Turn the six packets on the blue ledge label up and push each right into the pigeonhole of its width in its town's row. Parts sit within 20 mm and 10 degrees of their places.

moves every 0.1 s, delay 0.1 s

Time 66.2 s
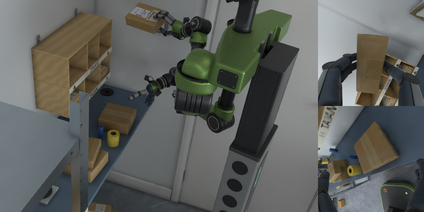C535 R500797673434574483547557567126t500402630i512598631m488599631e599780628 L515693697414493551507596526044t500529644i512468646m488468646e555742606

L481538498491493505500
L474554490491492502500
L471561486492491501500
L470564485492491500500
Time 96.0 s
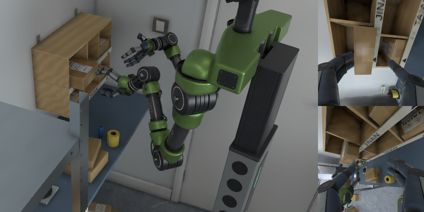C535 R482737673419549467517573566073t500454645i512544646m488545647e577774652 L458744627406514530514599496078t500548646i512453647m488453647e535776553

L465508510
L457504511
L457501511
L461500510
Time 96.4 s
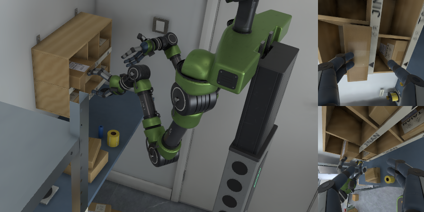C535 R482737673419549467517573566073t500454645i512544646m488545647e577774652 L445747631406517529516599495078t500548646i512453647m488453647e530774558

L470499507
L480499504m500499500
L489499502
hold
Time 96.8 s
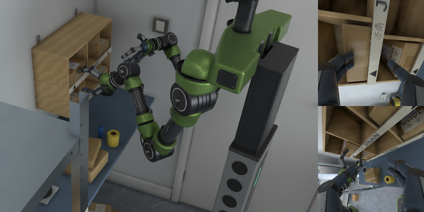C535 R482737673419549467517573566073t500454645i512544646m488545647e577774652 L437747634406517530516599495078t500548646i512453647m488453647e525772561

L498499499
hold
hold
R502507492500497499500 L507499497t500504500i500495500m500494500
R503516484500494498500 L516499494500500499500t500513500i500484500m500484500
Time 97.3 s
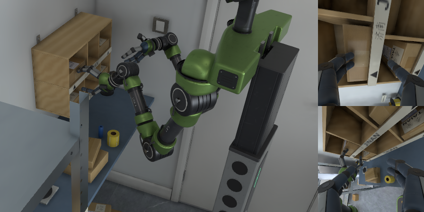C535 R482737673419549467517573566073t500454645i512544646m488545647e577774651 L437746633406517530516599495078t500548646i512454647m488453647e525772561

R502531473500491497500 L526501488502498497500t500521500i500478500m500479500
R501542465501488497500 L532504482504496496500t500522500i500477500m500478500
R496550459501486497500 L527512478507492493500i500486499
R491554455502486496500 L518519475510489490500t500507499
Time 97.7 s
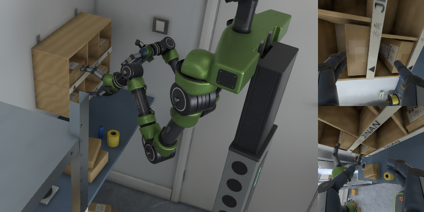C535 R482748665425551459512573568073t500454645i512544646m488545647e580776646 L445747630406519528519598498126t500571646i512428647m488429647e530774557

R485552452503486496500 L509525474512486488500m500499500
R482548451503486495500 L504527475513484487500
R483537457503487496500 L503527476514484486500t500501500m500501500
R486525465503490497500 L503526477514484485500
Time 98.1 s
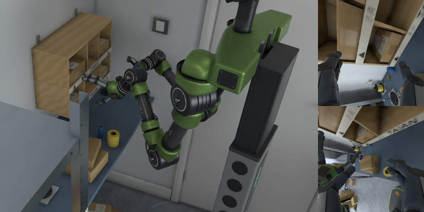C535 R477765649434556449505571571073t500454645i512544646m488545647e579776642 L447755621406529516531594514126t500575645i512426646m488426647e532776553

R492513478502494498500 L503525477514484485500
R496506488 L502523478514484485500
L502522480513484485500
L502522481513484485500
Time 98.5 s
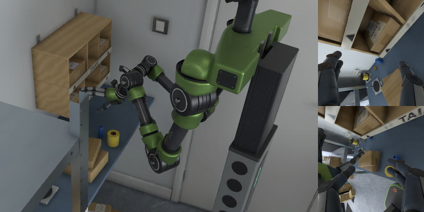C535 R474770643439558446501569572073t500454645i512544646m488545647e577776641 L448764614410544505542583535126t500575646i512426646m488426647e532777549

L502521481513484485500
L502521481513484485500
L502520482513484485500
L503519482513484485500
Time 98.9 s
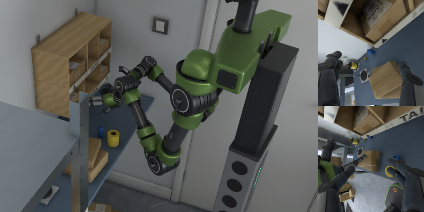C535 R473770642440558446501569572073t500454645i512544646m488545647e577776641 L448772608419558497548569554126t500575646i512426646m488426647e531777547

L503518482513483485500
L503518483513483485500
L503518483513483485500
L503518483513484485500
